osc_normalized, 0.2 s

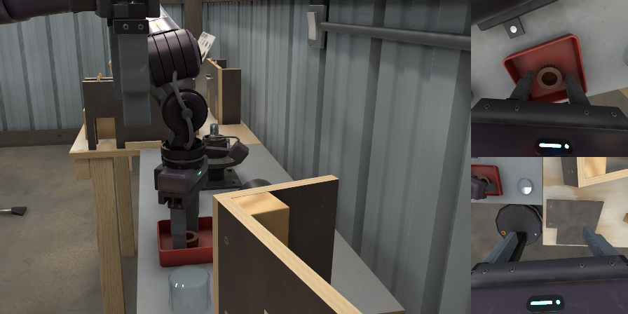R 390 -324 300, 0 0 -100, 14 -99 0, 110. L 452 -77 29, 0 0 -100, -38 -93 0, 53. Base. Camera 414 -759 382, 16 94 -31, 99 -17 1

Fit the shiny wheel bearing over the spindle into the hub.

[0.000, 0.000, 0.000, 0.000, 0.000, 0.000, -1.00, 0.006, 0.001, 0.085, 0.001, 0.001, -0.007, 0.04, 0.000, 0.000, 0.000]
